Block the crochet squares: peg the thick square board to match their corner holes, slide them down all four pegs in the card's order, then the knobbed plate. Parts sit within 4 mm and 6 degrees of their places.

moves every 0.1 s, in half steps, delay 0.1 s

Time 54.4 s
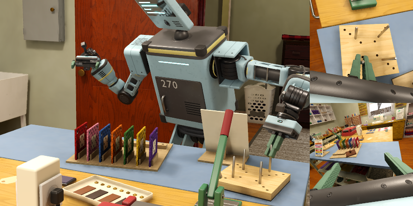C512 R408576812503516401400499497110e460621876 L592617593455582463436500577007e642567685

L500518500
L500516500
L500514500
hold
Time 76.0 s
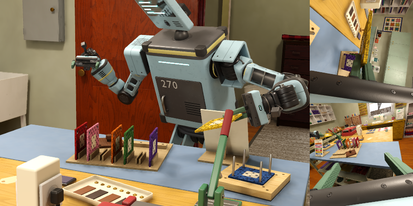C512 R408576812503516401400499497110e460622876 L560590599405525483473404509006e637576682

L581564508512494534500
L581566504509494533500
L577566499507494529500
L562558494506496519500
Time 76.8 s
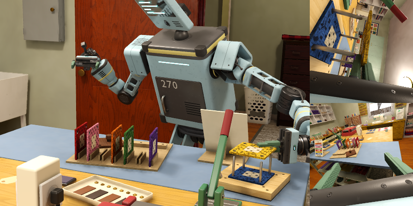C512 R408576812503516401400499497110e460622876 L584610598402500479500400500006e634589684

hold
L500510500
L502520499
L500524500
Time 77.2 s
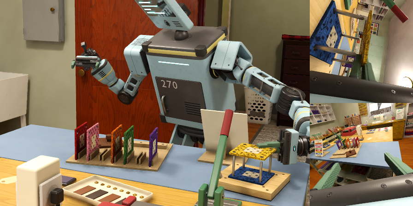C512 R408576812503516401400499497110e460622876 L584612598402500479500400500006e633590683

L500522500
L500522500
L500520500
L498514501
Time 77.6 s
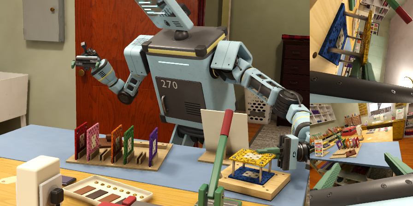C512 R408576812503516401400499497110e460622876 L584617598402500479500400500006e630593682

hold
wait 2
L502500499500500500540
L502500499500500500540
L500500500500500500540
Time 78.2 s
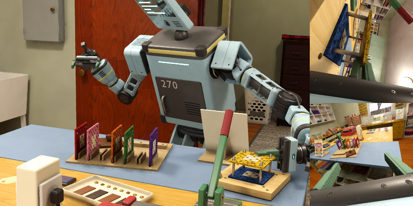C512 R408576812503516401400499497110e460622876 L584618598402500479500400500006e630593682

L500500500500500500540
L500500500500500500540
L500500500500500500540
L500500500500500500540
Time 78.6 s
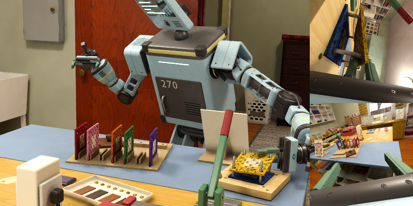C512 R408576812503516401400499497110e460622876 L584618598402500479500400500033e630593682

L500500500500500500535
hold
hold
hold
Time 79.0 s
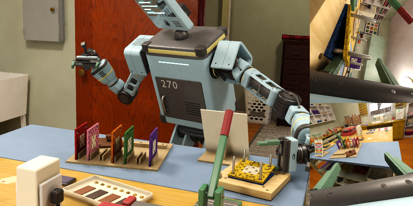C512 R408576812503516401400499497110e460622876 L584618598402500479500400500075e630593682

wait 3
L516498519
L530494537
L540476551
L534456553500502500460
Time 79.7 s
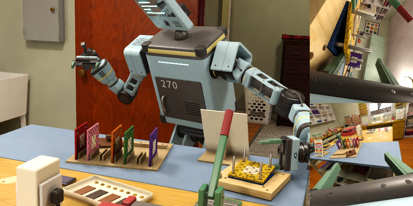C512 R408576812503516401400499497110e460622876 L588617603402500479500400500075e640588688

L496438532497508493460
L453434506493514483465
L423442490491518478500
L410458486490520474500
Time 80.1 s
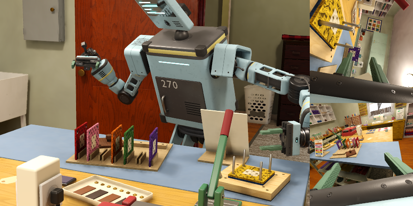C512 R408576812503516401400499497110e460622876 L584604609401508486492400504031e644577689

L403466489488516475500
L401468495487512473500
L398474504485508474500e476490477
L397476511485504474500
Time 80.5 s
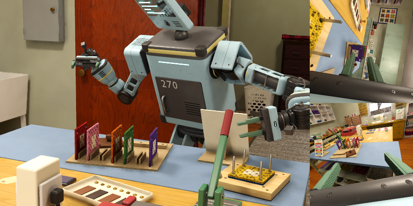C512 R408576812503516401400498497110e460621876 L563596607404526495474405515030e638578683

L400482519485500474500
L402488524485498474500
L402488529485496474500
L403492533485494474500
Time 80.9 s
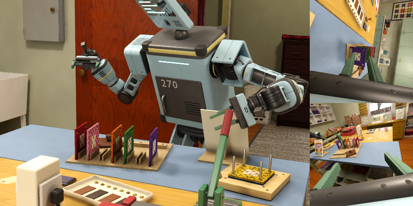C512 R408576812503516401400499497110e461621876 L542593612410543491456414525030e634576680

L405496538485492474500
L407498542486490476500
L408500544486488476500
L410502545486486476500
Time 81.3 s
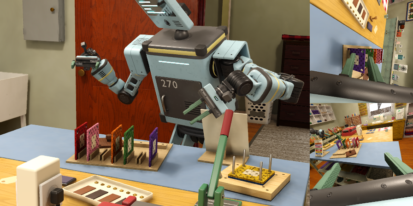C512 R408576812503516401400499497110e461621876 L521592621420557481440426530030e625576674

L412504548486486476500
L412506550486486476500
L415508551487484477500
L416508553487484477500
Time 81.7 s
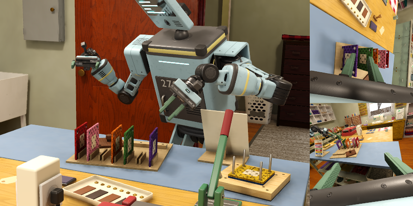C512 R408576812503516401400499497110e461621876 L502593632434568467425442531030e608577667

L417510555487486477500e387496476
L417512555487486477500e381490483
L417516557488486477500
L417516557488488477500
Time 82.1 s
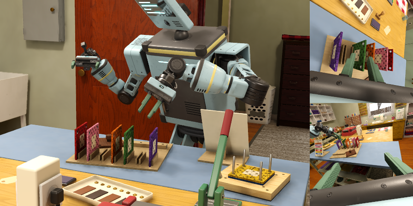C512 R408576812503516401400499497110e460621876 L484595644450574454413458527030e582576664

L420518558487490477500
L420520558487490477500
L420522558487492477500
L420526558487492477500
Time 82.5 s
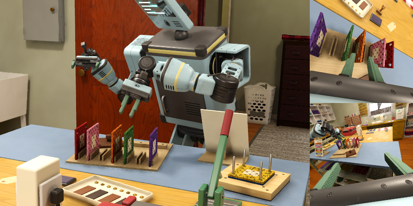C512 R408576812503516401400498497110e460621876 L467599656467576444406476522030e555574670

L418528559487496479500e383482558
L417530555487498479500e391468566
L415530545486500482500e395476577
L417536534488500486500e404496584
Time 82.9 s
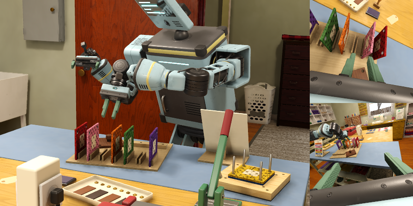C512 R408576812503516401400498497110e461621876 L449606668481574435402493521030e530569684

L428534518493500492500
L446530505499502496500
L471516499
L492508497
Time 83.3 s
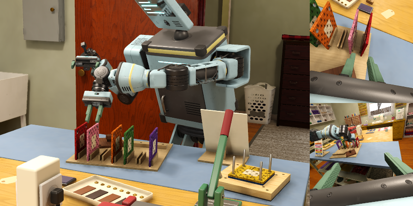C512 R408576812503516401400499497110e461621876 L435612671486572432402500521030e519571697

hold
L499500498500500500500
hold
hold
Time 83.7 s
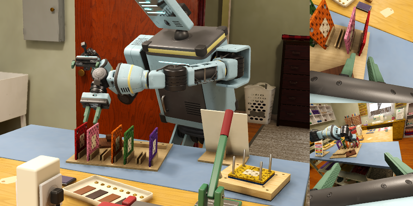C512 R408576812503516401400499497110e461621876 L435613671486572432402500521030e519571697

L498516486
L495530467
L493538455
L492534454
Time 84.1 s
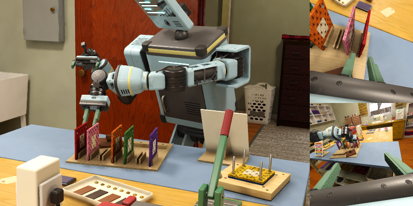C512 R408576812503516401400499497110e461621876 L434617667486572432402500521030e518573698

L491530456
L491524463
L495516478
hold
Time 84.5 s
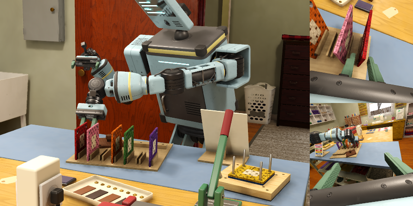C512 R408576812503516401400499497110e461621876 L432623658486572432402500521030e516575701

hold
L500500500500500500470
hold
L500500500
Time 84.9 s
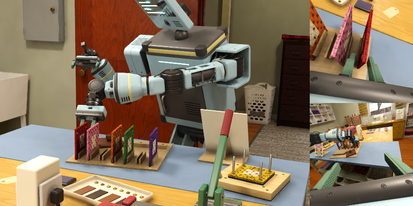C512 R408576812503516401400499497110e461621876 L432623657486572432402500521022e516575701

hold
hold
hold
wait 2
L500476500
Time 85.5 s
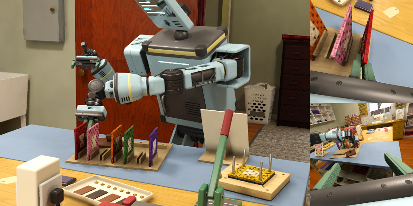C512 R408576812503516401400499497110e461621876 L432623658486572432402500521006e516575701

L500448500
L500422500
L500406500
L499394498
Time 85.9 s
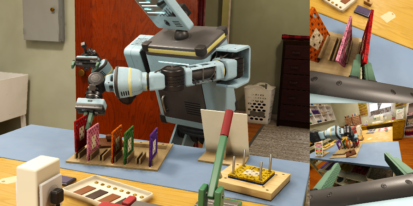C512 R408576812503516401400499497110e461621876 L432611658485572432402500521006e517567699

L503392497
L519402484500502506500
L542420464502504514500
L565450446506506521500
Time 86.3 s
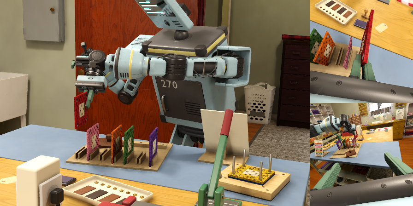C512 R408576813503516401400499497110e461621876 L435589656482572432403497522006e523557691

L578472436508508525500
L584484436508510525500
L586486440508510525500
L587488443510510526500
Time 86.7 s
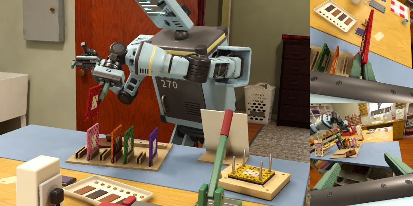C512 R408576812503516401400499497110e461621876 L451582643465570438406479528006e549560671

L588488445510510526500
L591488446512510523500
L592488450513512523500
L593490454514512524500
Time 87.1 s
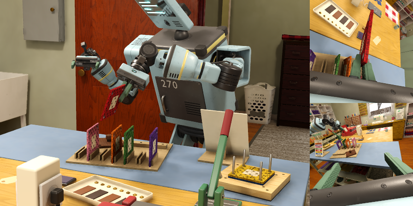C512 R408576812503516401400499497110e461621876 L471579631448567447414460532006e576565663

L597492457516510524500
L596494461518510523500
L597496463518510523500
L600500464519510525500e606512522
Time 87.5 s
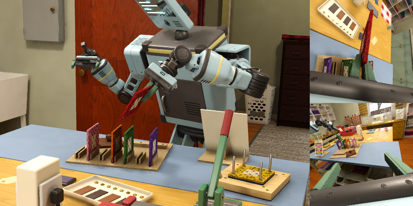C512 R408576812503516401400499497110e461621876 L491577622433562459426441533006e601570665

L601502466519510525500e600508529
L602506470519508525500
L603510472519506525500
L602518474520506524500
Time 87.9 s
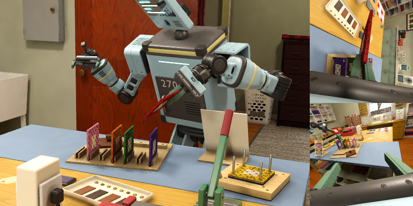C512 R408576812503516401400498497110e461621876 L513578615420553472440425528006e621572671

L602520476520506524500
L599524479519504527500
L600528481518502527500
L598534482516500528500
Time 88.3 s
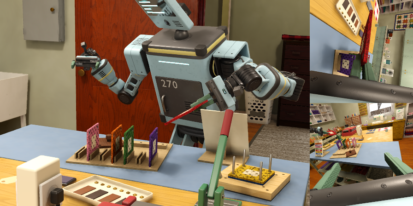C512 R408576812503516401400499497110e461621876 L535583609411541481456412518006e634574679

L597538483516500528500
L594542482514498529500
L592546482512496530500
L590552483509496529500
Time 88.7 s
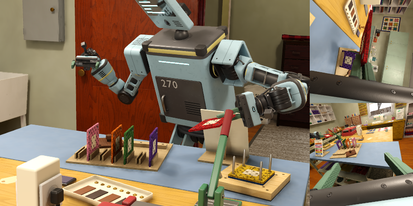C512 R408576812503516401400499497110e461621876 L556591605404524483475403507006e640576685

L588554484507494529500
L588558482507494527500
L583560482505494524500e478546494
L567554484504498516500
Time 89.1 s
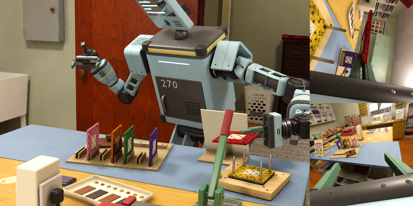C512 R408576812503516401400499497110e461621876 L576603601402505480495400501006e639584686

L546538486501500508500
L520520492501500502500
L505506496
hold
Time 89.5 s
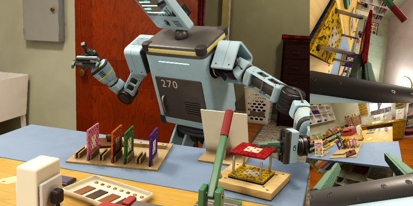C512 R408576812503516401400499497110e461621876 L584610598402500479500400500006e634589683

hold
L498510501
L501518502
L501524502
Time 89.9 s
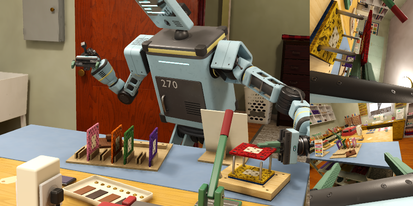C512 R408576812503516401400498497110e461621876 L584612598402500479500400500006e633590683

L498522501
L498522501
L500520500
L500514500
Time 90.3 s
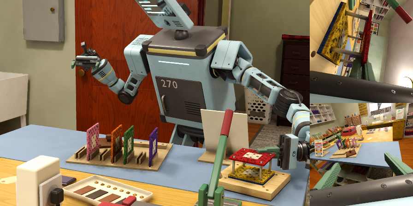C512 R408576812503516401400499497110e461621876 L584617598402500479500400500006e630592682

hold
hold
hold
L500500500500498500540
L500500500500498500540
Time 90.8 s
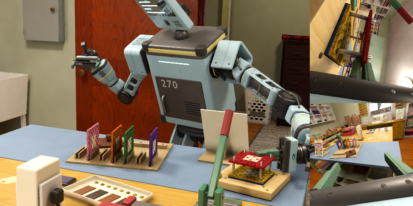C512 R408576812503516401400499497110e461621876 L584618598402500479500400500006e630593683

L501498502500500500540
L500498500500500500540
L500500500500500500527
hold
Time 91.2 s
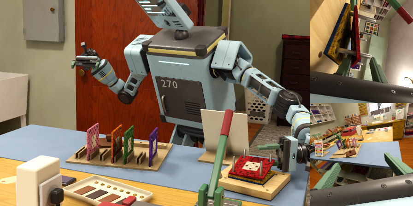C512 R408576812503516401400499497110e461621876 L584618599402500479500400500057e631592683

hold
hold
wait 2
L514500518
L530496537
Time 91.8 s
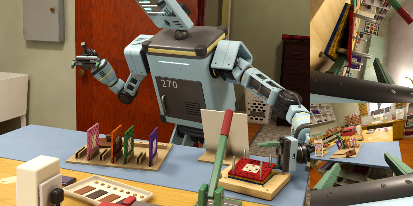C512 R408576812503516401400499497110e461621876 L584618599402500479500400500063e633592684

L542474552
L535452550499502498467
L496438523497506493500
L452438489494508485500
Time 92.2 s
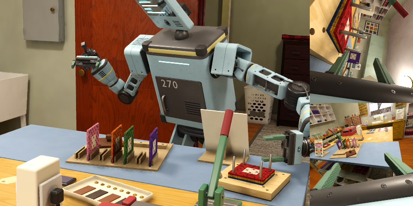C512 R409576812503516401400498497110e461621876 L591611609402502479498400500053e646579691

L426448465492510480500
L414460459493510477500
L406466465491508473500
L402468475491506471500
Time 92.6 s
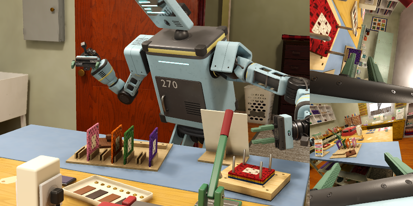C512 R408576812503516401400499497110e461621876 L575600602402515486484402506030e639580684

L400472488490502470500
L400474497489498468500
L401478512488496466500
L401484522488494466500
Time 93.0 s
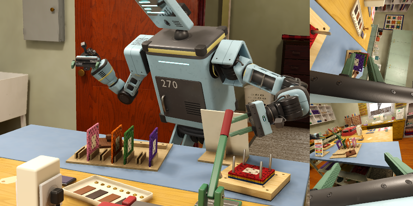C512 R408576812503516401400499497110e461621876 L553594600408536485462409514030e633577680

L405488532488494464500
L406492540488492464500
L411496547488490464500
L414500554488490466500
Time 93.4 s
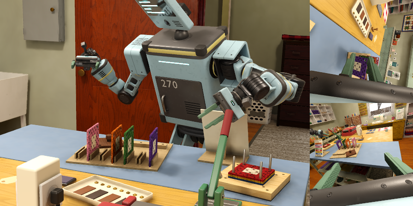C512 R408576812503516401400499497110e461621876 L533592608421557476439423519030e628574675

L420502558487490467500
L424506563486488465500
L428510568486488465500
L430514571485490467500e423494469
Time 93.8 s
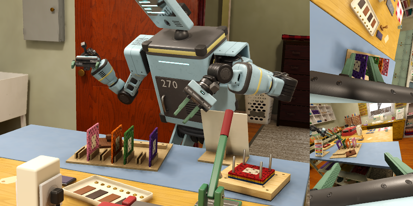C512 R408576812503516401400498497110e461621876 L515593622440571465420443520030e615573669

L435518574485492467500e415494472
L439520574483492468500e406496475
L441524578481492469500
L444532581479494470500
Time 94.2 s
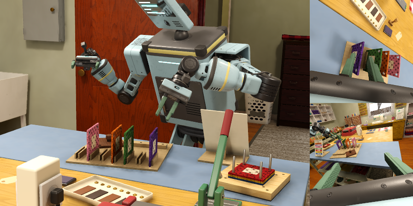C512 R408576812503516401400498497110e460621876 L502597638460578452408466521030e595573664

L451536582477496470500
L453540581478496472500
L447546573479498474500e386496511
L442548560480500478500e390474516
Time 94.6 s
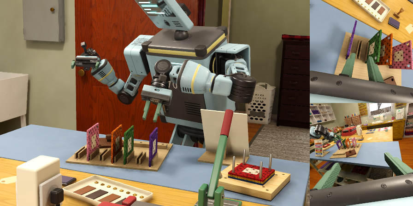C512 R408576812503516401400498497110e460621876 L491605656478576438403489521030e572574665

L446542532486500486500e412470518
L454532510493500494500e443488514
L474518500499500498500
hold
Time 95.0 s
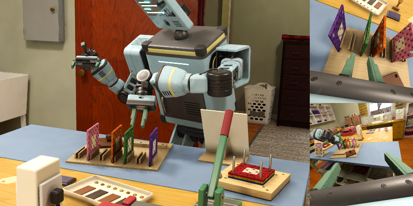C512 R408576812503516401400499497110e460622876 L480613662485571432402500521030e558570668

hold
L500500500
L499502496
L498512484
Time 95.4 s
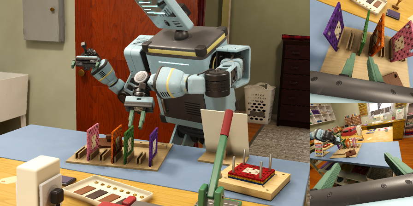C512 R408576812503516401400498497110e460622876 L480614662485572432402500521030e558571668

L497524467
L495532457
L492532454
L491530456
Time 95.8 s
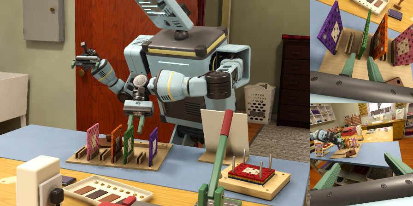C512 R408576812503516401400499497110e460622876 L479619654486572432402500521030e559573668

L491526463
L495514478
hold
L500500500
